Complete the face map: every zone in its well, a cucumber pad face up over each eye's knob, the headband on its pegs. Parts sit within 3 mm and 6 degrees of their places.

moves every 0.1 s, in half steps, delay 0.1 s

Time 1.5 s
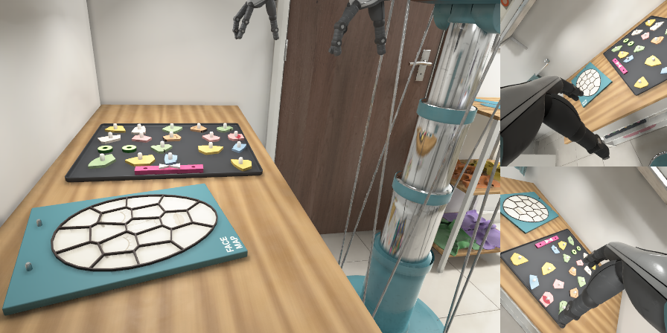C525 R507517505500600500407500462096t515488623i521606624m504606625e589456553 L556516424500600500593500538096t515512623i521394624m504394625e630477380

hold
R500504500 L500504500
R500512500e500512500 L500512500e500512500
R500524500e499524502 L500524500e500526500
R500536500e499536502 L500536500e500538500
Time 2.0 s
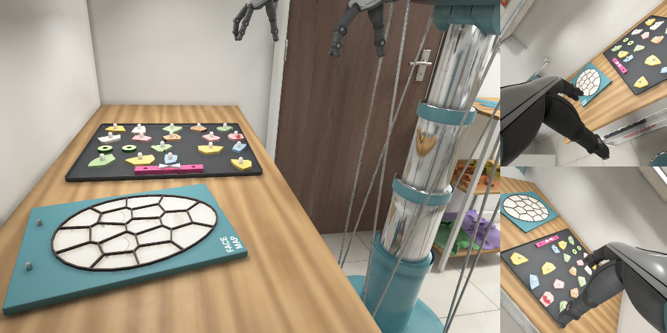C525 R507518505500600500407500462096t515488623i521606624m504606625e589457553 L556518424500600500593500538096t515512623i521394624m504394625e630478380

R500546500e500542500 L500546500e500542500
R500554500e499546497 L500554500e502544501
R500552500e499546497 L500552500e502544501
R500546500e500544500 L500546500e500544500
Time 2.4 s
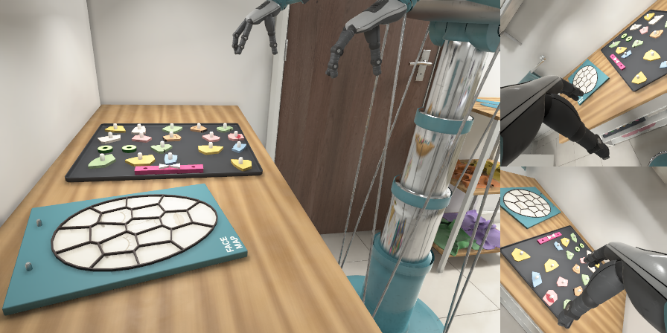C525 R507528505500600500407500462096t515488623i521606624m504606625e589465553 L556528424500600500593500538096t515512623i521394624m504394625e630486380

R500544500e499542502 L500542500e500544500
R500544500e499542502 L500542500e500544500
R500544500e500542500 L500544500e500544500
R500542500e500542500 L500544500e498544499
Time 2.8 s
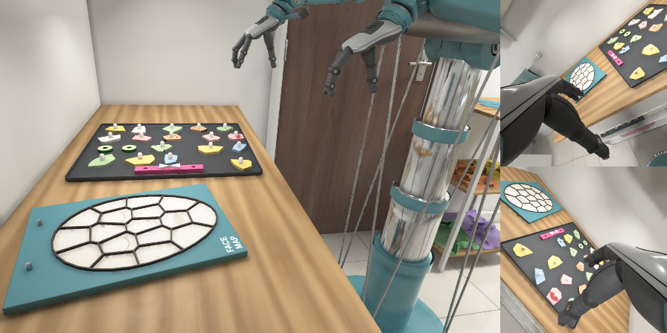C525 R507537505500600500407500462096t515488623i521606624m504606625e589474553 L556536424500600500593500538096t515512623i521394624m504394625e630495380

R500542500e500542500 L500542500e498544499
R500542500e499542502 L500542500e500544500
R500544500e499542502 L500542500e500544500
R500542500e500542500 L500542500e500544500
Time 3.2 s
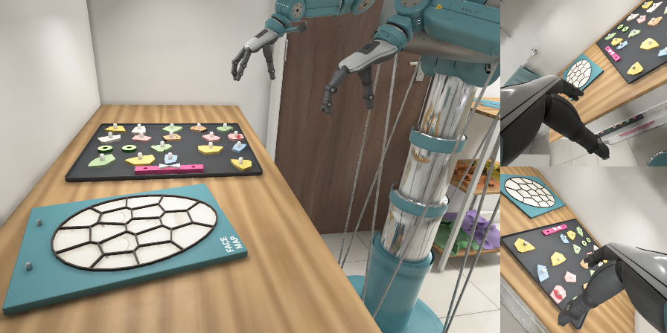C525 R507547505500600500407500462096t515488623i521606624m504606625e589483553 L556546424500600500593500538096t515512623i521394624m504394625e630505380

R500540500e500542500 L500540500e498544499
R500542500e499542502 L500542500e498544499
R500540500e499540502 L500540500e498544499
R500530500e500536504 L500532500e497542501
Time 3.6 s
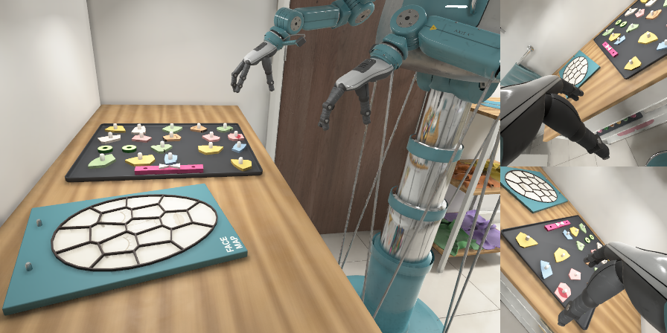C525 R507556505500600500407500462096t515488623i521606624m504606625e589492553 L556555424500600500593500538096t515512623i521394624m504394625e630514380

R500516500e500524504 L500518500e497530501
R500506500
hold
hold
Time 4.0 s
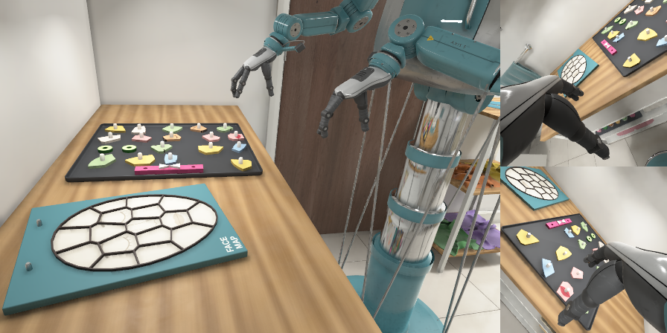C525 R507559505500600500407500462096t515488623i521606624m504606625e589497554 L556558424500600500593500538096t515512623i521394624m504394625e629520380

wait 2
B500500501
B501499507
B503497517
B505496528
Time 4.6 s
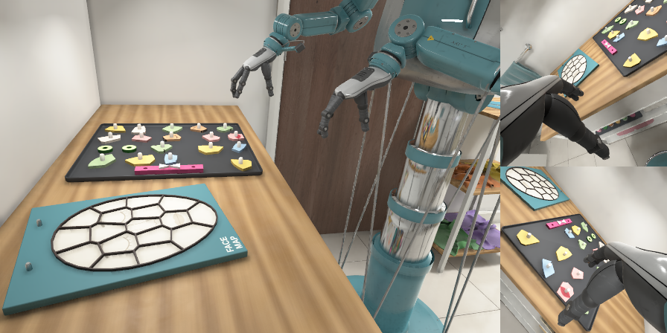C525 R507559504500600500407500462096t515488623i521606624m504606625e588497553 L556558424500600500593500538096t515512623i521394624m504394625e630520380

B506495538
L498500499 B508493547
B509492555
B510491561
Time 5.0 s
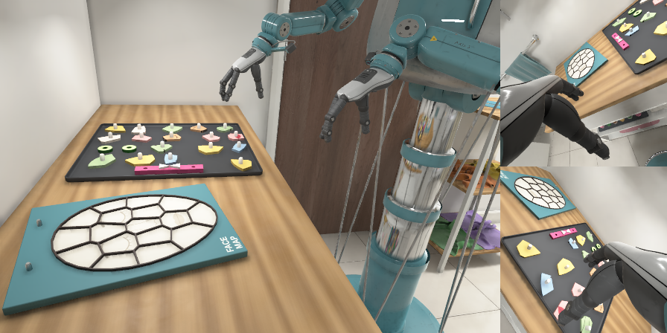C525 R498559492500600500412500452096t515488623i521606624m504606625e573497550 L556558417500600500588500548096t515512623i521394624m504394625e634520382

B511490567
B513490573
B513489577
B513489579
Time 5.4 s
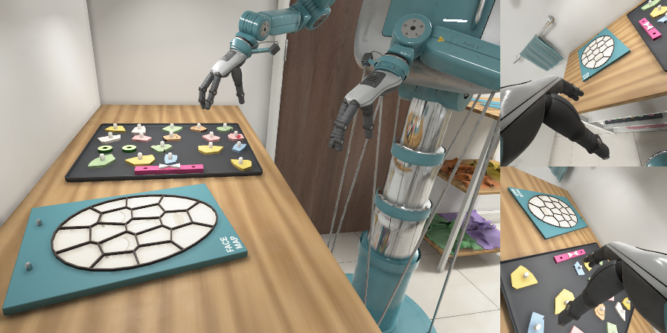C525 R486559471500600500422500437096t515488623i521606624m504606625e547497539 L556558408500600500578500563096t515512623i521394624m504394625e640520387

B513489579
B514489579
B514489577
B513490574
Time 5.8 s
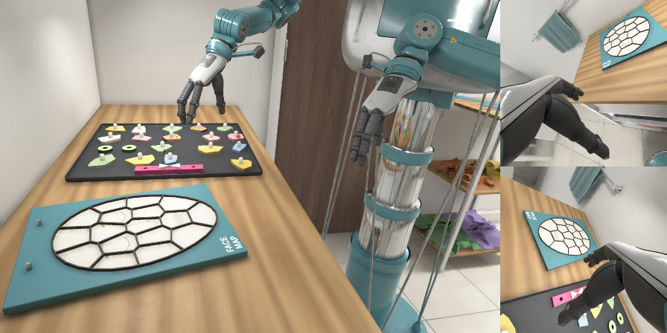C525 R476559435500600500442500419096t515488623i521606624m504606625e519497520 L561558393500600500558500581096t515512623i521394624m504394625e646520395

B512490570
B510491565
B509492558
B508493550
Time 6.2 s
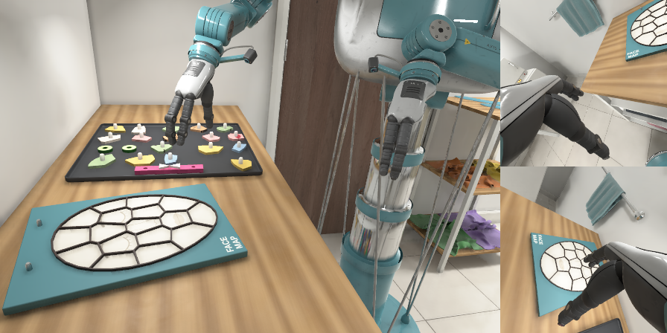C525 R475559405500600500461501408096t515488623i521606624m504606625e499497497 L567558382500600500539500592096t515512623i521394624m504394625e650520403

B507494542
B506495532
B504496522
B502498512
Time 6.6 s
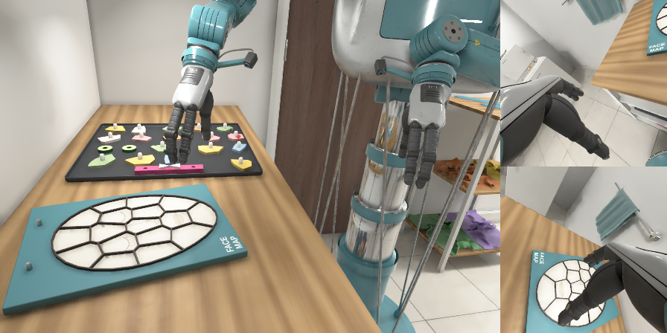C525 R478559387500600500473501404096t515488623i521606624m504606625e489497482 L572558377500600500527500596096t515512623i521394624m504394625e651520408

hold
hold
hold
hold
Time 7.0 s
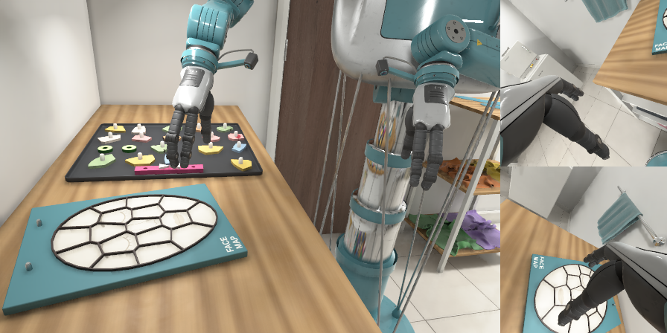C525 R479559385500600500475500403096t515488623i521606624m504606625e488497479 L573558376500600500525500597096t515512623i521394624m504394625e652520409

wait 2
Ri501500500m501500500
Ri502500500
Rm502500500
hold
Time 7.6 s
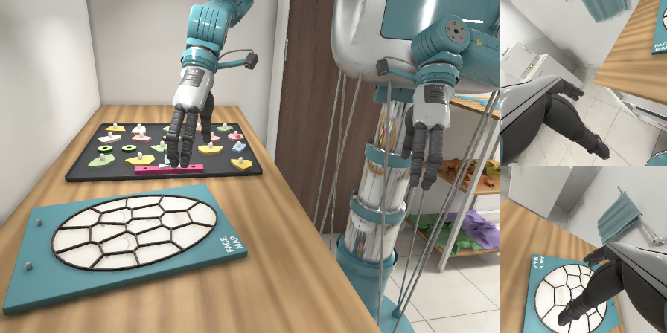C525 R479559385500600500475500403096t515488623i523605624m505606625e488497479 L573558376500600500525500597096t515512623i521394624m504394625e651520409

Ri501500500
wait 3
R499500502
R497502505502498501500e508506503
R494506513504496500500e517512506
R492510523507494500500e527518510
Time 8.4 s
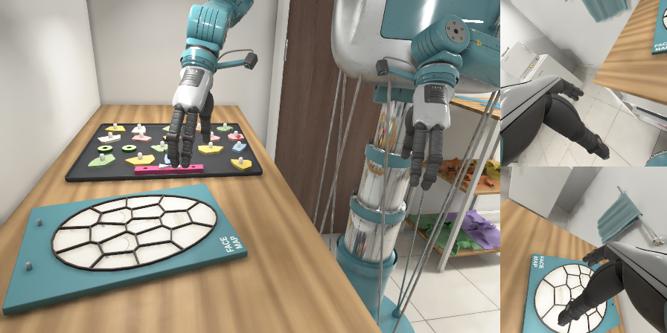C525 R478559385500600501475501403096t515488623i524605624m506606625e488498479 L573558376500600500525500597096t515512623i521394624m504394625e651520409

R488514533507492500500e535520516
R488518545509490501500e545524519
R488520556510488499500e555526521
R492522568509484497500e563526524
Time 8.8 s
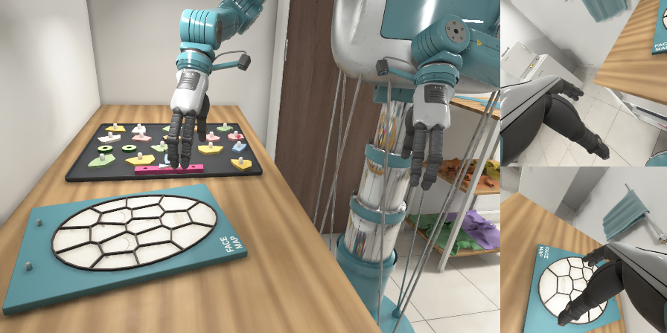C525 R476562392500600506481506402096t515488623i524605624m506606625e495502482 L573558376500600500525500597096t515512623i521394624m504394625e651520409

R494524579508482495500e569524526
R499528590505480496500e575522524
R505528596503478495500e577518524
R513526601500478496500e579514522
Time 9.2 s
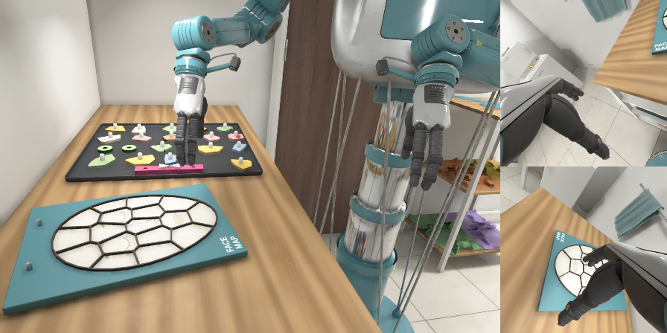C525 R475567408502599511493511401096t515488623i524605624m506606625e510507487 L573558376500600500525500597096t515512623i521394624m504394625e651520409

R518522602498478496500e580508520
R523518601494480498500e578504519
R525516594491482499500e573500516
R527512587492484502500e565498513
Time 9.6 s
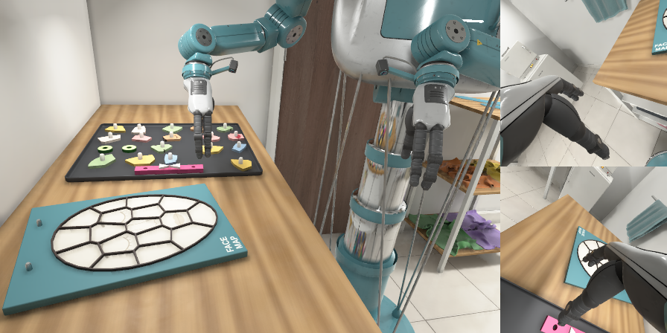C525 R479571429503600509509508401096t515488623i524605624m506606625e526508492 L573558376500600500525500597096t515512623i521394624m504394625e651520409

R525508576491486503500e555494511
R522504562492490505500e545494508
R518502545493492503500e533494504
R512502529e519496503
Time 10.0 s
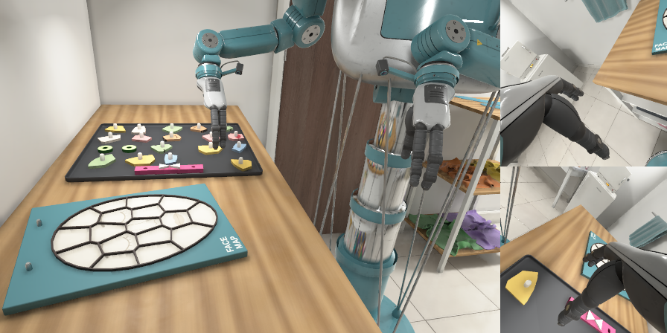C525 R484573445501600502518501402096t515488623i524605624m506606625e538508494 L573558376500600500525500597096t515512623i521394624m504394625e651520409

R506502513e509500501
hold
hold
hold
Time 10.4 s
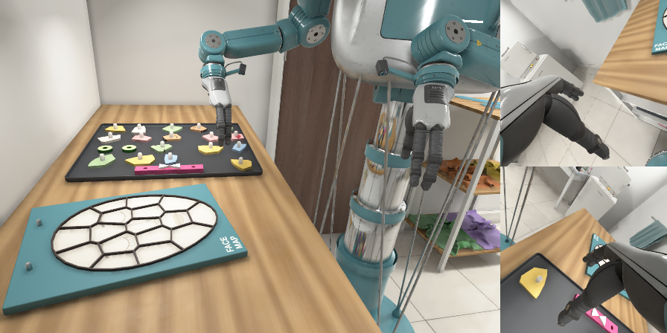C525 R486573449500600500520500402096t515488623i524605624m506606625e541507495 L573558376500600500525500597096t515512623i521394624m504394625e651520409

hold
L500502500
R498498499 L500506500
Re501506503 L500510500e501508491
Re504512505 L500514500e501514484
